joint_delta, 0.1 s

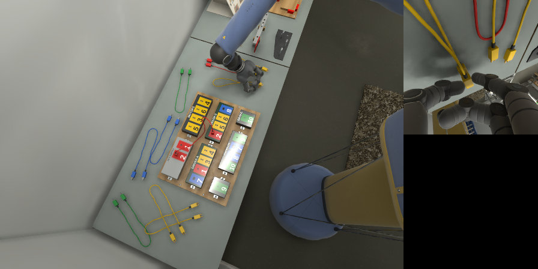R joints 86 51 -133 90 -76 19 -108, 487 -532 894, -62 -3 -78, -48 -78 41, 0, tips 0 -21 165, 15 10 175, -15 -26 118. Torso joints 939. Base. Camera 703 134 2005, 6 -32 -95, -100 -4 -5

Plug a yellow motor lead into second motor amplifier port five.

R499495497499500495491500t500500500i500498499m500501500 B500500500
